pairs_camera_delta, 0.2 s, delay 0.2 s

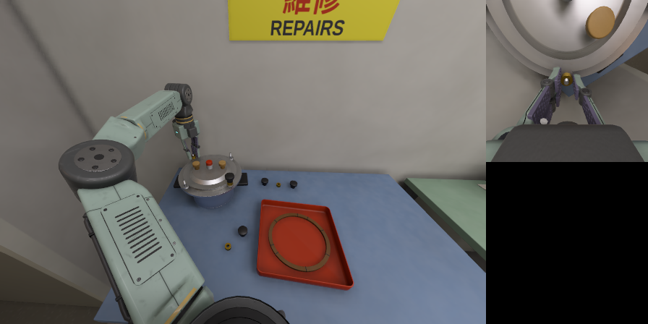R -218 -35 699, 0 79 61, -67 45 -59, 19. Base. Camera 561, 0 -79 -61

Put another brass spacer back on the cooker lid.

position x=+1 y=+5 z=+3 rotation rx=+0.1 ry=+0.1 rz=-0.1 grip=-6 | base forward=+0 left=+0 turn_left=+0.0
